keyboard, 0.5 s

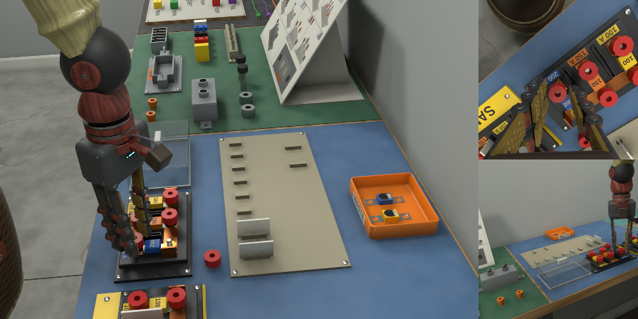R -181 528 572, 0 100 0, 52 0 86, 31. Camera 583, -2 57 82, 100 4 0

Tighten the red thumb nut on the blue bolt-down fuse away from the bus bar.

> x12
